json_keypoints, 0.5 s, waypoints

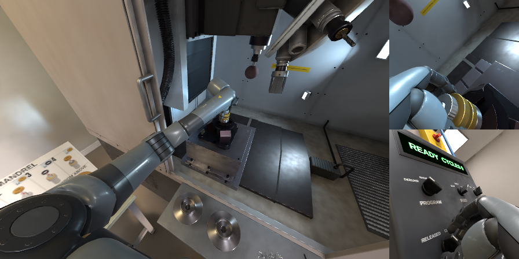R 230 -816 422, 94 -31 -14, -18 -80 57, 30, tips 17 23 124, 26 70 125, 6 70 124, -15 71 121. L 780 83 383, 6 4 -100, -96 29 -4, 44, tips 17 -16 123, 26 -77 124, 6 -76 125, -13 -42 57. Base. Head 20 40. Camera 135 29 795, 72 26 -65, 34 -94 0
{"right": {"points": [117.4, -778.0, 439.6, 234.5, -795.4, 408.0, 225.5, -835.6, 436.8], "thumb": [17.0, 23.4, 123.6], "index": [25.6, 70.2, 124.5], "middle": [5.6, 70.2, 124.5], "ring": [-14.7, 70.7, 121.2]}, "left": {"points": [773.1, 78.1, 502.7, 749.4, 92.1, 381.6, 810.4, 73.6, 384.4], "thumb": [16.9, -15.9, 123.2], "index": [26.3, -76.7, 124.4], "middle": [5.6, -75.8, 125.2], "ring": [-13.5, -42.2, 57.4]}, "base": [0.0, 0.0, 0.000], "head": [0.351, 0.699]}

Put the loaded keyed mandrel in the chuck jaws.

{"right": {"points": [112.9, -778.4, 440.7, 229.3, -799.5, 412.2, 221.9, -832.4, 435.7], "thumb": [17.0, 28.3, 123.6], "index": [25.6, 66.2, 124.5], "middle": [5.6, 65.2, 124.5], "ring": [-14.7, 64.7, 121.2]}, "left": {"points": [769.4, 78.5, 504.5, 750.4, 90.9, 383.8, 800.7, 75.6, 385.8], "thumb": [16.9, -14.9, 123.2], "index": [26.3, -75.7, 124.4], "middle": [5.6, -74.8, 125.2], "ring": [-13.3, -42.3, 58.2]}, "base": [0.0, 0.1, 0.000], "head": [0.349, 0.698]}
